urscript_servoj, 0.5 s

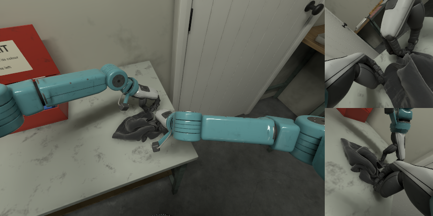R joints 63 24 -87 110 20 -73 68, 448 -4 833, 4 1 -100, 92 39 4, 1, tips 16 43 120, 21 57 123, 4 60 123. L joints 77 25 -91 76 86 -42 -19, 548 52 833, -1 2 -100, -42 91 3, 0, tips 17 -43 121, 21 -57 123, 4 -59 123. Torso joints 303. Base. Head 0 52. Camera 145 0 1352, 62 0 -78, 0 -100 0
servoj([1.0938, 0.4172, -1.5200, 1.9200, 0.3515, -1.2731, 1.1844]) # right
rq_move(253) # right
set_thumb([0.016, 0.043, 0.120]) # right
set_index([0.021, 0.057, 0.123]) # right
set_middle([0.004, 0.060, 0.123]) # right
servoj([1.3499, 0.4439, -1.5874, 1.3196, 1.4955, -0.7349, -0.3323]) # left
rq_move(254) # left
set_thumb([0.017, -0.043, 0.121]) # left
set_index([0.021, -0.057, 0.123]) # left
set_middle([0.004, -0.059, 0.123]) # left
set_torso([0.303])
set_base([0.000, 0.000, 0.0000])
set_head([-0.0007, 0.9016])

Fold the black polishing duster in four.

servoj([1.0913, 0.4173, -1.5212, 1.9207, 0.3492, -1.2735, 1.1857]) # right
rq_move(255) # right
set_thumb([0.017, 0.050, 0.119]) # right
set_index([0.020, 0.049, 0.121]) # right
set_middle([0.004, 0.056, 0.123]) # right
servoj([1.3484, 0.4557, -1.5866, 1.3321, 1.4937, -0.7353, -0.3317]) # left
set_thumb([0.017, -0.051, 0.118]) # left
set_index([0.020, -0.050, 0.121]) # left
set_middle([0.004, -0.054, 0.123]) # left
set_base([0.000, 0.000, -0.0004])
